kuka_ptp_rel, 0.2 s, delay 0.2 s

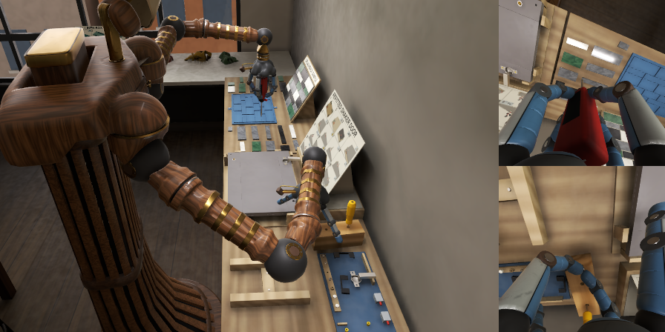R joints 43 64 -90 111 65 -99 35, 608 -129 106, 0 -1 -100, 86 51 0, 2, tips 0 -10 163, 142 0 161, 0 11 163, -140 0 163. L joints 79 102 -99 89 102 -82 -26, 619 644 281, -2 0 -100, -83 56 1, 35, tips 0 29 177, 30 -3 177, 2 -26 176, -25 -2 176. Torso joints 401. Base. Camera 181 -1121 1097, 17 80 -57, 98 -21 -1

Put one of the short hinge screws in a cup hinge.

R: PTP_REL {A1 -6.12, A2 -0.05, A3 1.59, A4 -2.36, A5 -0.19, A6 -0.34, A7 5.16}
R: GRIP(0.0)
L: PTP_REL {A1 0.02, A2 0.01, A3 0.00, A4 0.07, A5 -0.01, A6 0.02, A7 0.05}
L: GRIP(20.6)
